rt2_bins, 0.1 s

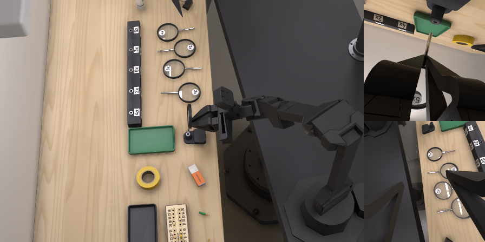R 282 -106 1049, 5 69 -72, 100 -9 -1, 66. L 356 194 966, 93 -16 -32, 16 99 -1, 4. Camera 432 949 2389, -3 -47 -88, -98 20 -7

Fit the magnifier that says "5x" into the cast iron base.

0 128 128 128 128 128 128 0 128 128 128 129 127 127 255
